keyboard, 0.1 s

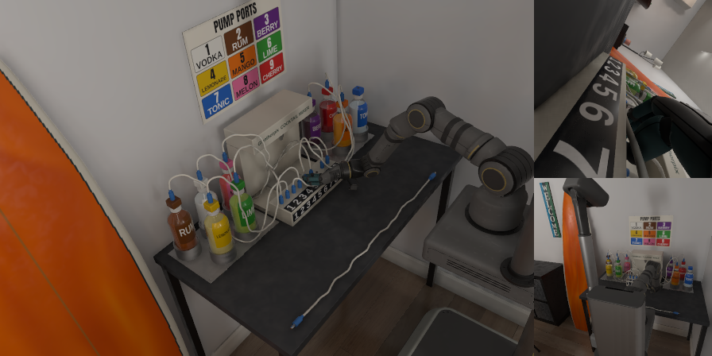R 29 993 1245, -86 22 45, -50 -29 -82, 7, tips 8 31 103, 20 49 106, 5 51 107. Base. Camera 1072, -7 62 78, 99 11 0

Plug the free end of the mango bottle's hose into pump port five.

> x7
